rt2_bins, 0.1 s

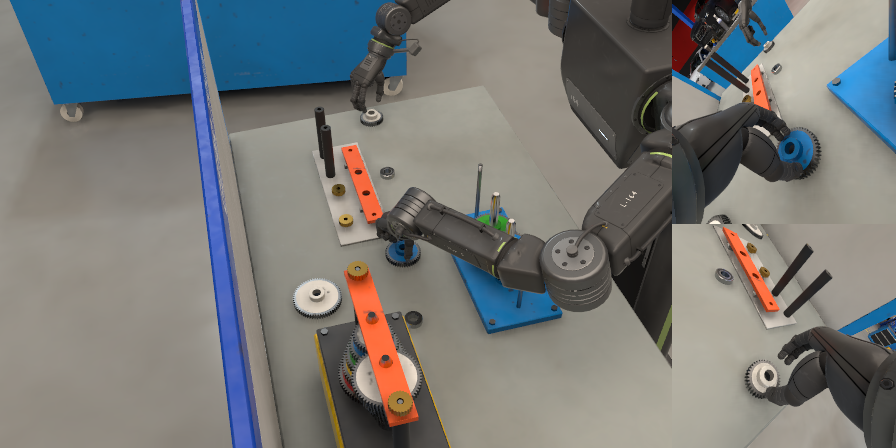R 447 -426 49, 0 0 -100, 87 50 0, 40, tips 12 13 104, 20 66 105, 5 66 105, -9 34 55, -18 33 50. L 500 33 26, 0 1 -100, -9 100 1, 40, tips 12 -13 104, 20 -65 105, 6 -65 106, -9 -34 55, -18 -33 50. Base. Camera 756 980 1047, -10 -71 -70, -97 21 -8

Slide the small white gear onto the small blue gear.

0 128 128 128 128 128 128 126 128 128 128 128 128 128 128 128 128 128 128 128 128 128 128 128 128 128 128 128 128 128 128 128 128 128 128 128 128 128 128 128 128 128 128 128 128 128 128 128
